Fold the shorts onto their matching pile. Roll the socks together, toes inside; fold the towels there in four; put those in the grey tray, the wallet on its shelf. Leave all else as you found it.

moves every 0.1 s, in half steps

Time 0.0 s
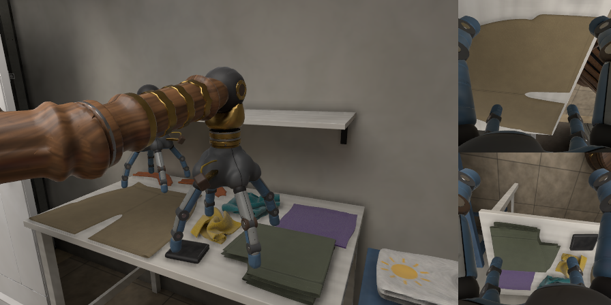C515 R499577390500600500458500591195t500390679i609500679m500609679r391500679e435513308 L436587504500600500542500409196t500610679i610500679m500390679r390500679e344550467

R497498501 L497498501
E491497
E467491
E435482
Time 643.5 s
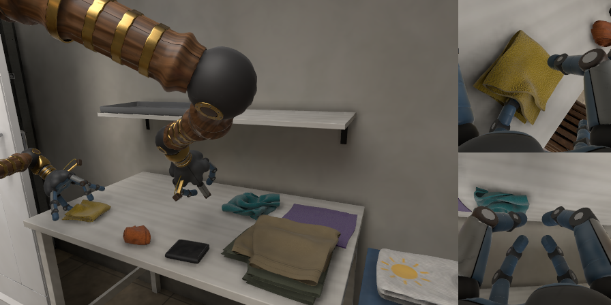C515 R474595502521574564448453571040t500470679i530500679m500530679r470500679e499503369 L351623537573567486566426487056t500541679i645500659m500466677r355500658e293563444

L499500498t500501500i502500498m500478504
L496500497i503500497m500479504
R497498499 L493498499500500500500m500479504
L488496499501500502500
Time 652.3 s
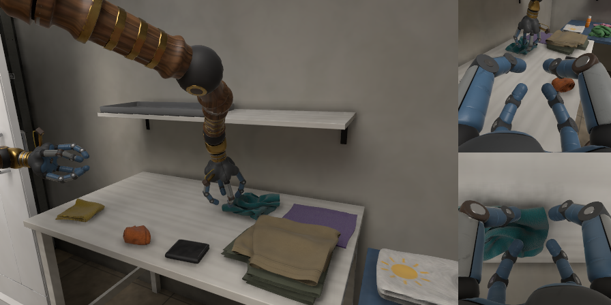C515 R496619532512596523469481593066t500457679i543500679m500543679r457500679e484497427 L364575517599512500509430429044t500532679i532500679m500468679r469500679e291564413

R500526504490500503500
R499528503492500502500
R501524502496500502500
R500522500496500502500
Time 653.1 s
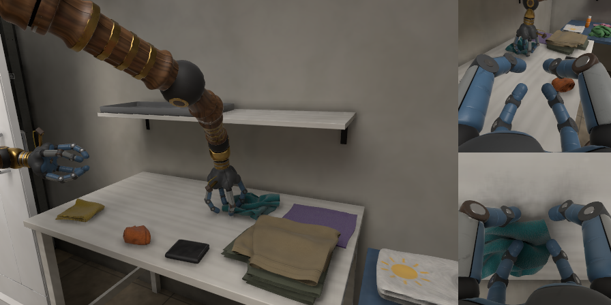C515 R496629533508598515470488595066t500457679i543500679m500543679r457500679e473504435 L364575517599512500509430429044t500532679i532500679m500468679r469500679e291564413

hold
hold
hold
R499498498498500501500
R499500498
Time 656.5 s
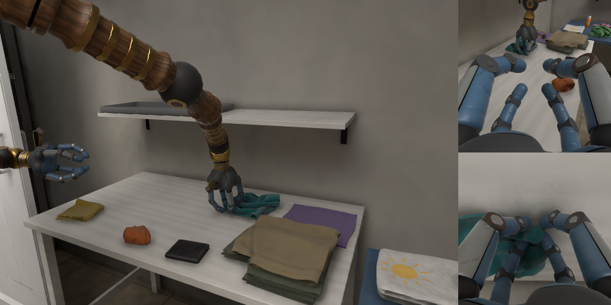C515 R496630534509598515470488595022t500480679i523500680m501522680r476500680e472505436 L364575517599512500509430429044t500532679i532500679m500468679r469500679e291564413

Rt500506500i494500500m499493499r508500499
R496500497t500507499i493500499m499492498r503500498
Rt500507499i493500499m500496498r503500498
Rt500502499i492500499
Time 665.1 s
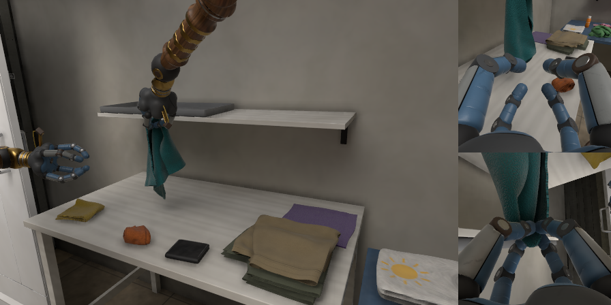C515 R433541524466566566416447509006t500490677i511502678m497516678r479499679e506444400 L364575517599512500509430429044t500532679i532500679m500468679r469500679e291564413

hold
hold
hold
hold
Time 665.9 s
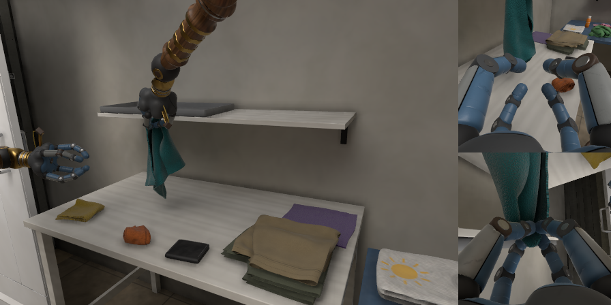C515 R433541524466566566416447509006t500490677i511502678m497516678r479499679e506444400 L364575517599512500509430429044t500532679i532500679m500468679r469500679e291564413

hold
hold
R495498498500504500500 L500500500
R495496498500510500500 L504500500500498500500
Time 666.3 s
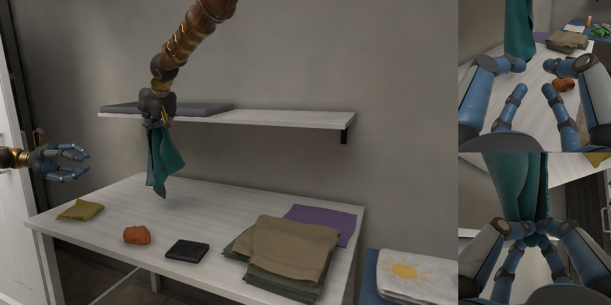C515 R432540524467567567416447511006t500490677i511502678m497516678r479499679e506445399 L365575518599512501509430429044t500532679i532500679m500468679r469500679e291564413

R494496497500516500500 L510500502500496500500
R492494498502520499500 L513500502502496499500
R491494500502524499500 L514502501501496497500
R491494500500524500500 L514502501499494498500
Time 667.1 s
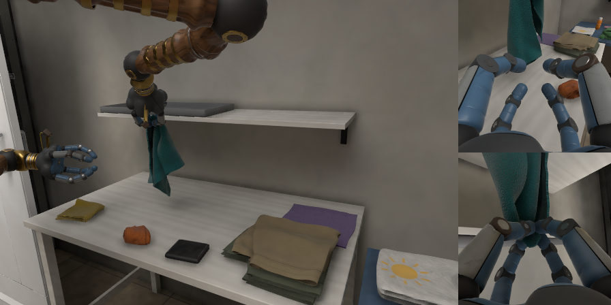C515 R431539524491566574424447538005t500490677i511501678m498515678r478500679e506472395 L372576520599511508513431429044t500532679i532500679m500468679r469500679e291564410

R491494500501524497500 L515502503500494500500
R491494500499524498500 L513502502501494497500
R491496500500524500500 L513502502
R489496501502524499500 L515502503502496499500
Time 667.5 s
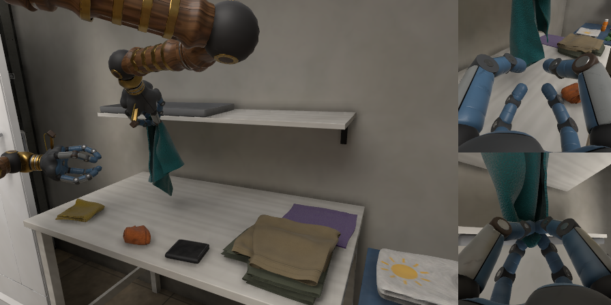C515 R430538524504567575432447551005t500490677i511500678m498515678r479500679e502481399 L375577521599510511515431430044t500532679i532500679m500468679r469500679e291563409

R491494500502524499500 L515502503502494499500
R491494500500524500500e480522540 L514502501500494500500
R491496500499524498500 L514502501500494500500
R490496503499524498500i480500487 L515502503502494499500
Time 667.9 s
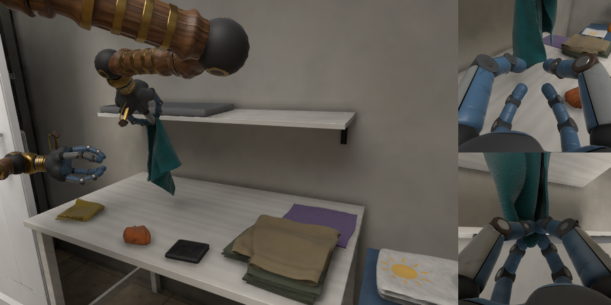C515 R429537525517567572443447562005t500490677i510500678m498515678r479501679e498486407 L379578522598510516518431430044t500532679i532500679m500468679r469500679e291564408

R492494502502524499500 L514502504502494499500
R494494501502524499500 L513502502499494498500
R491494500500524500500 L514502501499494498500
R492494502499524498500 L515502503502494499500
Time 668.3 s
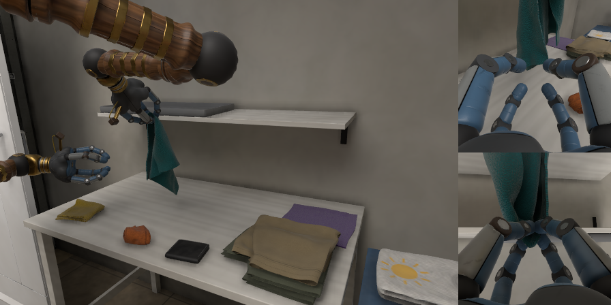C515 R429536525528567569453447570005t500490677i510500678m498515678r479501679e493492415 L382578523598509519520431431044t500532679i532500679m500468679r469500679e291563407

R492496502501524497500e471510547 L515502503502496499500
R492496502502524499500 L515502503500494500500
R492494502500524500500 L515500503500494500500
R492494502499524498500 L516500501502494499500
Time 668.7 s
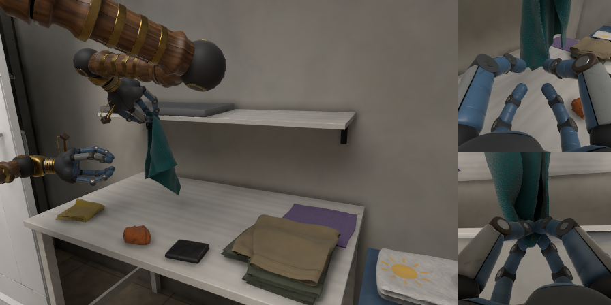C515 R428536526540567563466447578005t500489677i510500677m499515677r479501679e487495424 L386579524597509523522431431044t500532679i532500679m500468679r469500679e292563407

R492494502501524497500 L517502502502494499500
R492494502502524499500 L515502503
R494494501500524500500 L515502503502496499500
R494494501500524500500m501481488e468506537 L517502502502494499500
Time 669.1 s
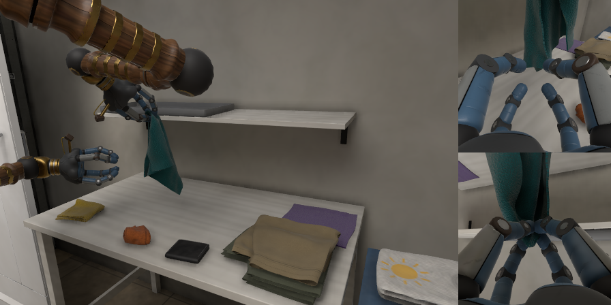C515 R427535526552567554483447583005t500489677i510499677m499514677r479502679e479498432 L391580525596508527525432431044t500532679i532500679m500468679r469500679e292563407

R492496502499524498500 L519502501499494498500
R494494501501524497500e466500538 L517502502499494498500
R492496502502522499500e480460547 L518502504502494499500
R493494504500522500500e489414560 L520502503502494499500
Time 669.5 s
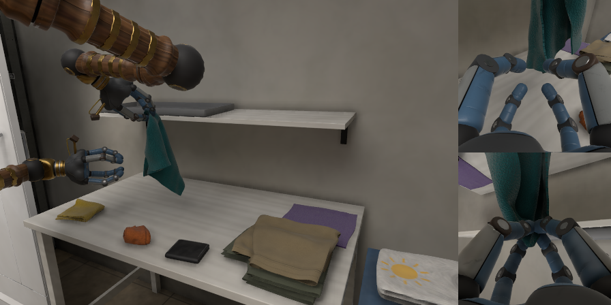C515 R426534527561566544497446584005t500489677i510499677m499514677r480502679e473495441 L395581527595507531527432432044t500532679i532500679m500468679r469500679e292563407

R496494502500524500500e485400562 L520502503500494500500
R496494502500524500500e479410554 L519502501500494500500
R495492503498524501500e473424548 L517502502
R494492501498524501500e469434544 L518502504502496499500
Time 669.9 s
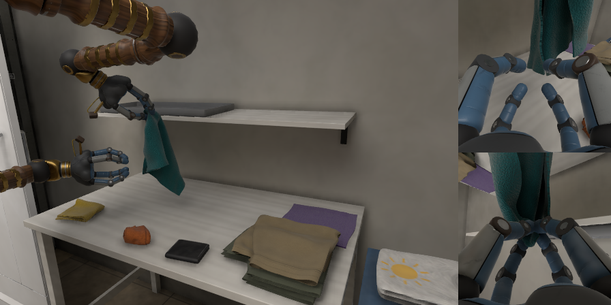C515 R426533527568566533512446583005t500489678i510499677m499514677r480502679e469475453 L400582528594506534529432433044t500532679i532500679m500468679r469500679e293563408

R494494501498524501500e470446537 L520502503502494499500
R495494503499524503500e469452532 L520502503500494500500
R496494502501524502500e467456531 L520502503500494500500
R496492502500522500500e470466525 L522502502502494499500
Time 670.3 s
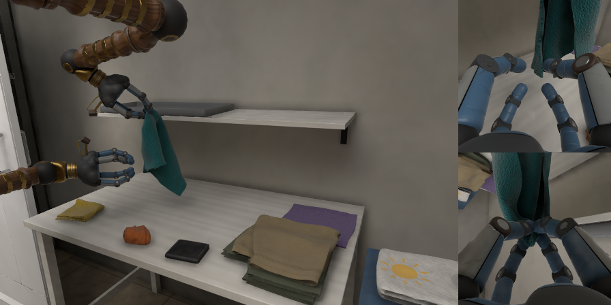C515 R425532528573566520527446580005t500489678i510498677m500514677r480502679e462464461 L404583529592506538532432434044t500532679i532500679m500468679r469500679e293564409

R496494502498520501500e469474523 L520502503
R496496502498518501500e477478517 L517500502500496500500
R498496501500514500500e482488512 L512502501500496500500
R499494498500510500500e487488509 L506500499e504500507
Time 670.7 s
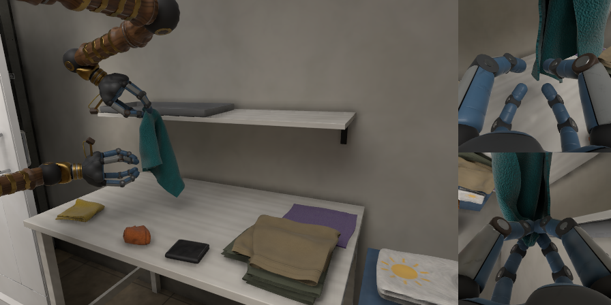C515 R425531528574566511536447576006t500489678i510498677m500514677r480502679e457459465 L408583530591505541533432435044t500532679i532500679m500468679r469500679e293563411

R498498496 L504500498
hold
hold
hold
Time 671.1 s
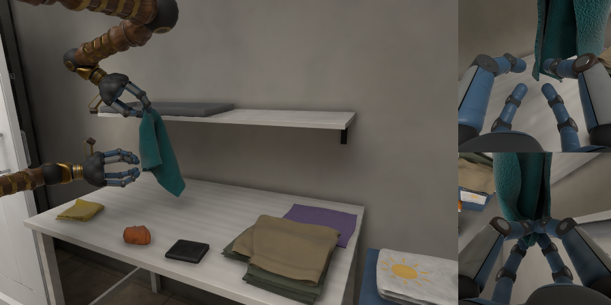C515 R425531528574566510537447576006t500489678i510498677m500514677r480502679e456458465 L408583530591505541533432435044t500532679i532500679m500468679r469500679e294564411

hold
hold
hold
R502500495 L501498497
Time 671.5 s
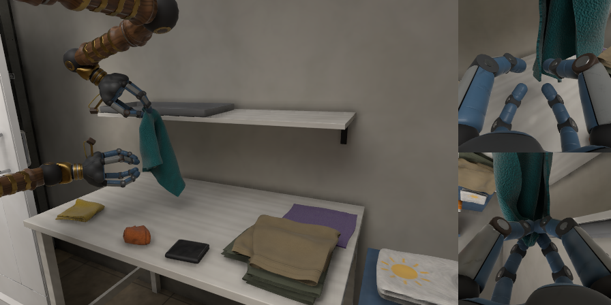C515 R425531528574566510537447576006t500489678i510498677m500514677r480502679e456458465 L408583530591505541533432435044t500532679i532500679m500468679r469500679e294564411

hold
R501498497
hold
hold
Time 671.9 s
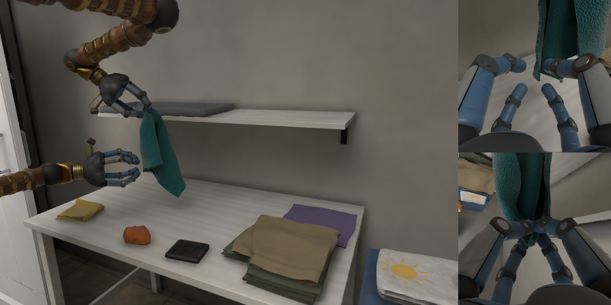C515 R425532528574566510537447576006t500489678i510498677m500514677r480502679e456458465 L408583530591505541533432435044t500532679i532500679m500468679r469500679e294564411

hold
hold
hold
hold
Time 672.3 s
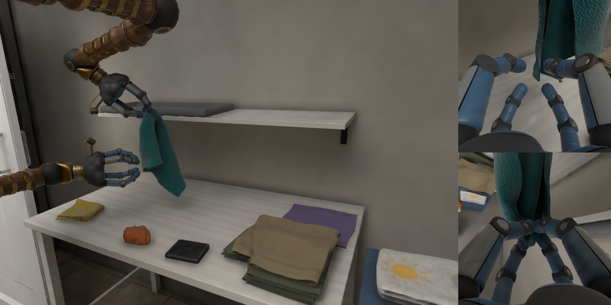C515 R425532528574566510537447576006t500489678i510498677m500514677r480502679e456458465 L408583530591505541533432435044t500532679i532500679m500468679r469500679e294564411

hold
hold
hold
hold
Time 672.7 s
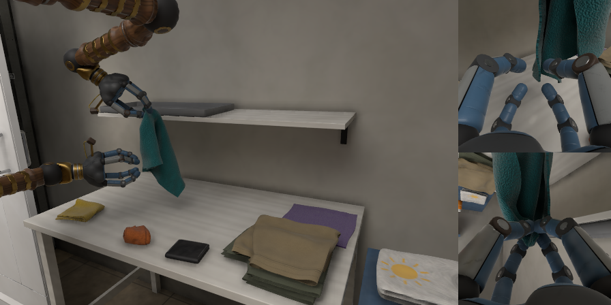C515 R425532528574566510537447576006t500489678i510498677m500514677r480502679e456458465 L408583530591505541533432435044t500532679i532500679m500468679r469500679e294564411

hold
hold
hold
hold
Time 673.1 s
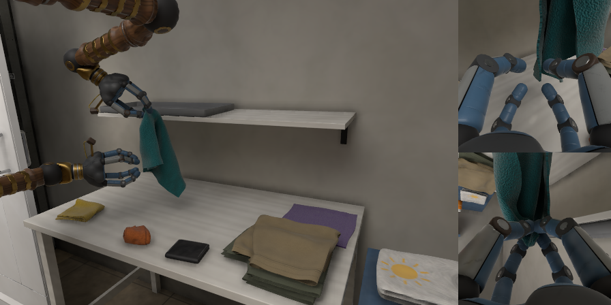C515 R425532528574566510537447576006t500489678i510498677m500514677r480502679e456458465 L408583530591505541533432435044t500532679i532500679m500468679r469500679e294564411

hold
hold
hold
hold
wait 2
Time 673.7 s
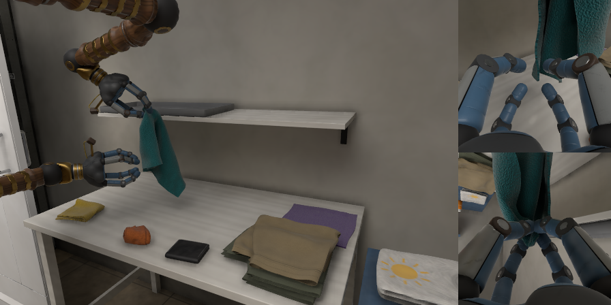C515 R425532528574566510537447576006t500489678i510498677m500514677r480502679e456458465 L408583530591505541533432435044t500532679i532500679m500468679r469500679e294564411

hold
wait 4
L503500496499496498500
L507502496499494498500
L511504494499492498500
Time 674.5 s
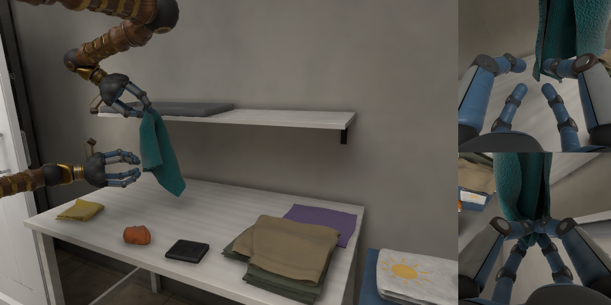C515 R425532528574566510537447576006t500489678i510498677m500514677r480502679e456458465 L409583530590505543534431436044t500532679i532500679m500468679r469500679e294564410

L513506495498490496500
L514506497498490496500
L515504499499490498500
L516502501499492498500
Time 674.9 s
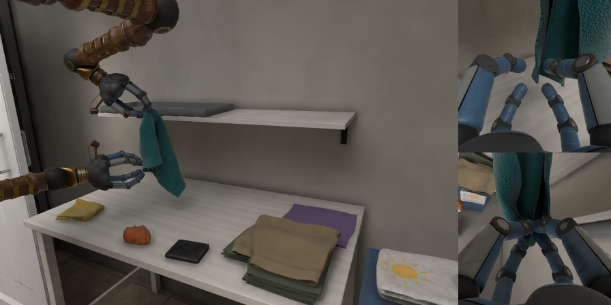C515 R425532528574566510537447576006t500489678i510498677m500514677r480502679e456458465 L412585530587504549537430439044t500532679i532500679m500468679r469500679e294564410

L517502502
L516502505
L517500507
L518498509
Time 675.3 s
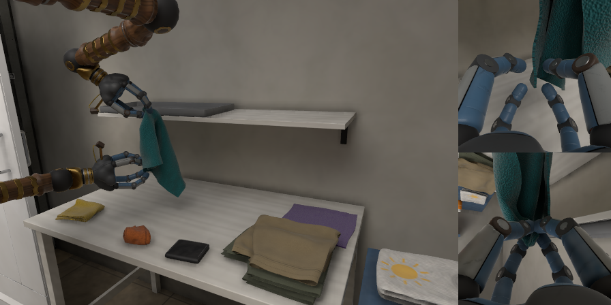C515 R425532528574566510537447576006t500489678i510498677m500514677r480502679e456458465 L415586532586503551538429440044t500532679i532500679m500468679r469500679e295564413

L518500509
L515500508
L511498508
L507498505
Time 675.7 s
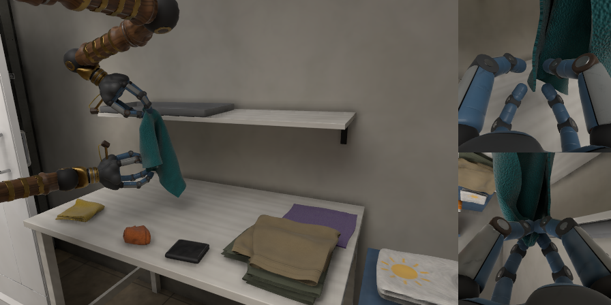C515 R425532528574566510537447576006t500489678i510498677m500514677r480502679e456458465 L420586534586503551538429440044t500532679i532500679m500468679r469500679e296564417

L505498502
hold
hold
hold
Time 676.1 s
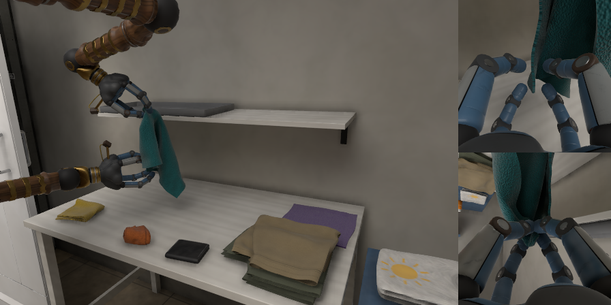C515 R425532528574566510537447576006t500489678i510498677m500514677r480502679e456458465 L420586535586503550538430440044t500532679i532500679m500468679r469500679e296564418

Lt500496500i496500500m500504500r504500500
Lt500494500i495500500m500505500r505500500
Li495500500m500505500r506500500
Lt500494500i495500500m500505500r506500500
Lt500495500i495500500m500505500r506500500
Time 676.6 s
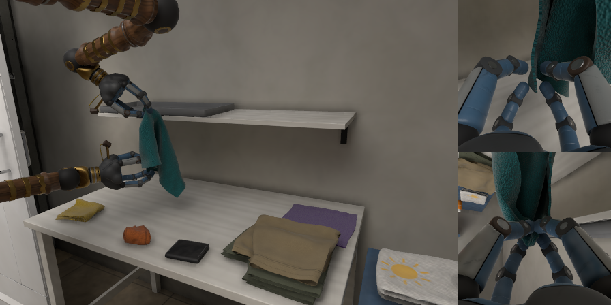C515 R425532528574566510537447576006t500489678i510498677m500514677r480502679e456458465 L420586535586503550538429440032t500525679i526500679m500473679r474500679e296564418

Lt500494500i495500500m500506500r506500500
Lt500494500i494500500m500506500r506500500
Lt500494500i494500500m500506500r506500500
Lt500494499i494500499m500506499r506500499
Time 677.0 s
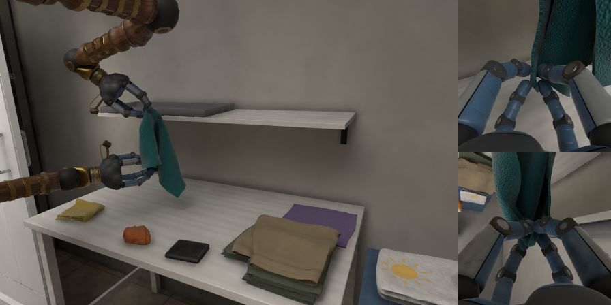C515 R425532528574566510537447576006t500489678i510498677m500514677r480502679e456458465 L420586535586503550538429440018t500518679i520500679m500480679r481500680e296564418

Lt500494499i494500499m500506499r507500499
Lt500495500i494500500m500506500r506500500
Lt500495500m500505500r506500500
Lt500494499i493500499m500507499r507500499
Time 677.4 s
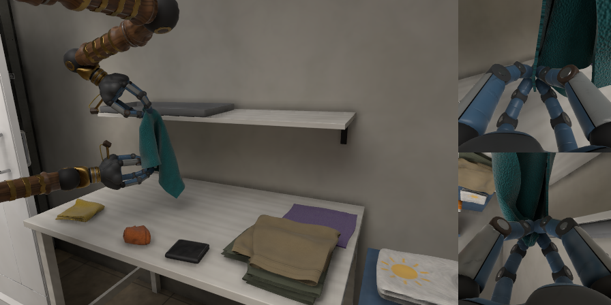C515 R425532528574566510537447576006t500489678i510498677m500514677r480502679e456458465 L420586535586503550538429440010t500513680i516499680m501484680r486500681e296564418

Lt500492498i492501498m499508498r509500499
Lt500492498i496501498m499509498r510500500
Lt500495498i493501497m498507497r507499497
Lt500488493i483502491m498517491r517499489
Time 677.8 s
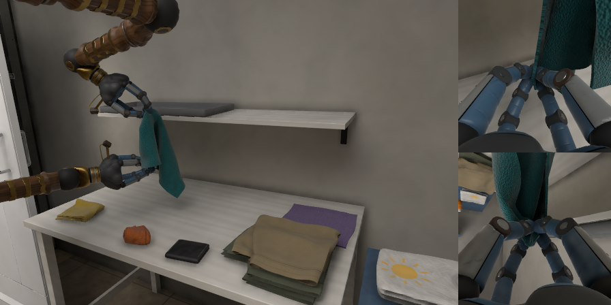C515 R425532528574566510537447576006t500489678i510498677m500514677r480502679e456458465 L420586535586503550538430440006t500511681i516498682m502486682r489502684e296564418

Lt500483490i474502486m498525485r525498483
Lt500480488i470502482m498528482r530498480
hold
Lm498526483r530497481
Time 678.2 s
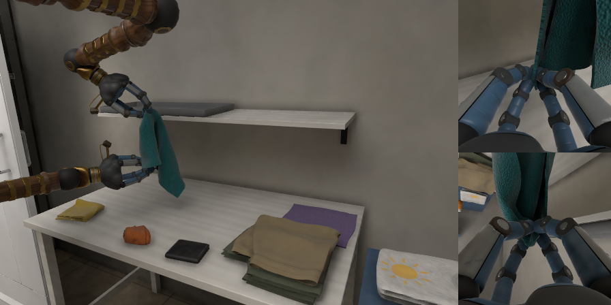C515 R425532528574566510537447576006t500489678i510498677m500514677r480502679e456458465 L420586535586503551538429440002t500510680i514497681m502489680r488503682e296564418

hold
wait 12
R502498495502496499500e505490497 L499496498498500501500
R505498493502490499500e512478493 L497496499
R511498492500484500500e521474489 L495494498496502502500
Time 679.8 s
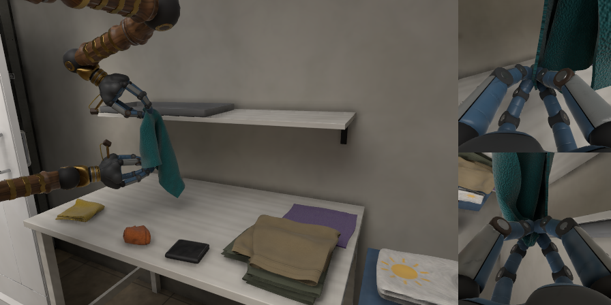C515 R426532528574566512535446577006t500489678i510498677m500514677r480502679e458455465 L420585535586504550538429441002t500510680i514498681m502489680r489503682e296564418

R515500490498480501500e531480481 L492492498496504505500
R517498489500478500500e535482477 L492490498497504504500e501498506
R515498490500476500500e534482475 L494490497497504504500e500504504
R515502490500476500500e535484472 L494490497496504505500
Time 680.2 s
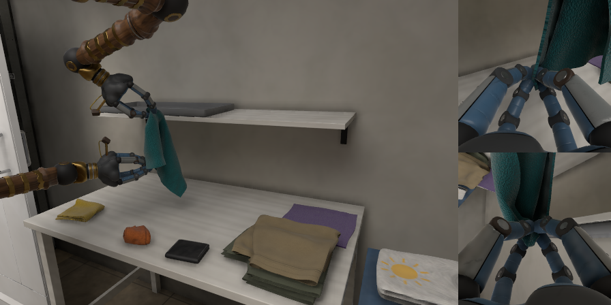C515 R429532526571566525520447582005t500489678i510498677m500514677r480502679e465451460 L419584535587508548539429442002t500510680i514498681m502489680r488503682e295564417

R515500490501476502500e533480473 L492488498495504503500
R515500490501476502500e536484470 L491488500496504502500
R515502490500476500500e532482471 L491486500497504504500
R516504492500476500500e533484469 L492488498497504504500
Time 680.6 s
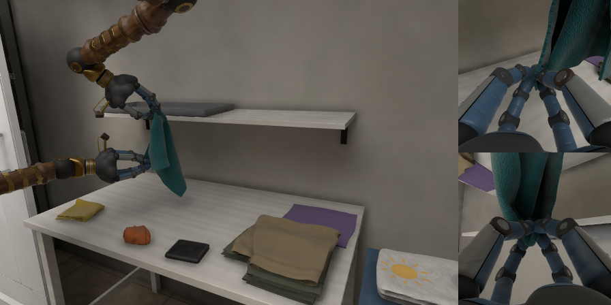C515 R433533525565566538505447585005t500489678i510499677m500514677r480501678e472447454 L417582535589512545539428443002t500510680i514498681m502489680r488503682e295564417

R516500492500476500500r522499487 L492486498497504504500
R515504490498476501500 L492486498495504503500
R514500493500476500500 L493482499495502503500
R514502493500476500500 L491486500497502504500
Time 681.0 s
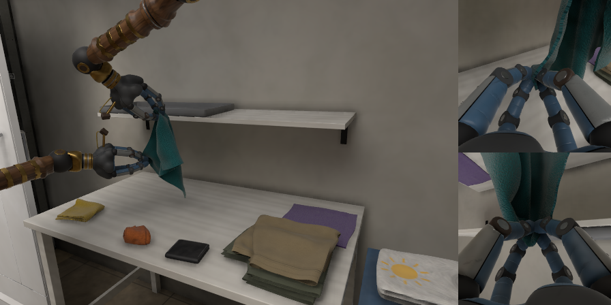C515 R435533524558566548491447584005t500489677i510499678m499514677r480501678e479443446 L416579535589515543539427444002t500510680i514498681m502489680r488503682e295564417

R514504493501476502500 L491484500497504504500
R514504493501476502500e532482458 L491484500496504505500
R516504492502476499500e530480459 L489482501496504505500
R516506492502476499500e529484460 L489482501496502505500
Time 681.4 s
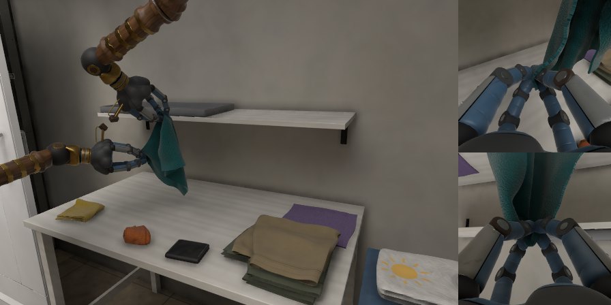C515 R439535524548566557476447581005t500489677i510499678m499514677r480500678e486439438 L414577535590519540540427445002t500510680i514498681m502489680r488503682e295565418

R516506492503476501500 L489480501496502505500
R518508491503476501500 L491480500494504506500
R518510491502476499500 L489478501494504506500
R519512492502476499500 L489476501496502505500
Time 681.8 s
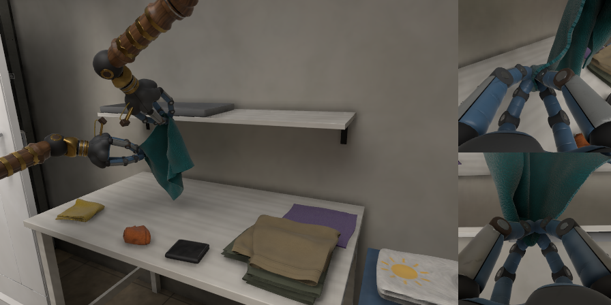C515 R443537522536565567460446574005t500489677i510499678m499514677r480500678e493437428 L412572535590525537542426448002t500510680i514498681m502489680r489503682e295564420

R517512493503476501500e525494453 L489476501496502505500
R516514492502476499500e522494457 L489476501496504505500
R515514494504474498500e520498457 L489474501496504505500
R515514494504474500500 L489472501494502506500
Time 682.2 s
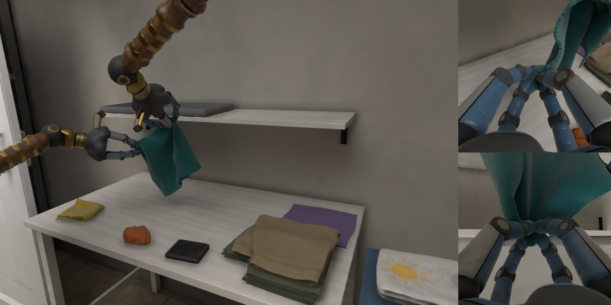C515 R446540521525564573448445566005t500489677i510500678m499514677r480500678e498436418 L410568535589529535544426449002t500510680i514498681m502489680r489503682e296565422

R515514494503476501500 L489472501494502506500
R513514495502476499500 L489472501496504505500
R511516499502476499500 L490472503496504505500
R509516500502476499500 L488470504496502505500
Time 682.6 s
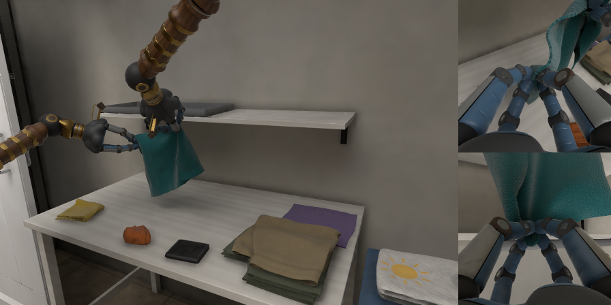C515 R450544521510562578436444553005t500490677i510500678m498515677r480499678e502437409 L408561536589535531546426451002t500510680i514497681m502489680r489503682e296565426

R505516502503476501500 L490468503496502505500
R504516503505476502500 L489468501494502506500
R502516504507476501500 L491468500495504507500
R500516504507476501500e512536471 L492464502495504507500
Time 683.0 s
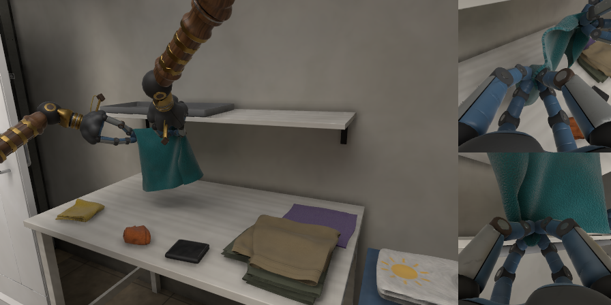C515 R451548522496559580427443538005t500490677i510500678m498515677r480499678e505442401 L406555536587540528549426453002t500510680i514497681m502489680r489503682e296565432

R497518506508476502500e513544468 L492464502495502507500
R493518508509478504500 L492460502495502507500
R491520509509478504500 L493460499495502507500
R490520512508476502500 L493458499495502507500
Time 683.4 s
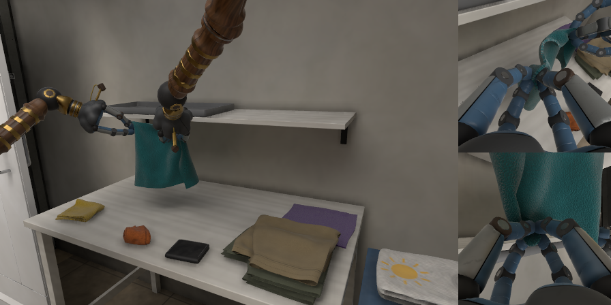C515 R449552524480554582424439522005t500490677i510500678m498515677r480499678e508453394 L405547537585546526552427456002t500510680i513497681m502489680r489503682e297563439

R489518513508476502500 L494456501492504506500
R485520515510478502500 L492454502492504506500
R486522516510478502500 L492454502495502507500
R484522517508478502500 L494452501495502507500
